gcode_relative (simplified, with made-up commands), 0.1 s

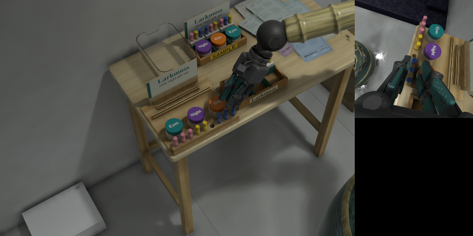R 642 116 119, -10 56 -82, 98 17 0, 23. Camera -190 521 1324, 56 -16 -81, -35 -93 -6

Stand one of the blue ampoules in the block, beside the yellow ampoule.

G91 G1 X0.1 Y0.0 Z-6.1
